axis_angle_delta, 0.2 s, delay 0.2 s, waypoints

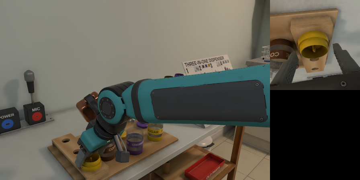R 494 -42 888, 52 -5 -85, 9 100 0, 68. Camera 114 316 1249, 52 -79 -31, -83 -56 2

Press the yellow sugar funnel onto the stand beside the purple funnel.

position: 0.2 0.0 -0.2; rotation: 0.32 0.20 -0.92 0.6; gripper: 2.8
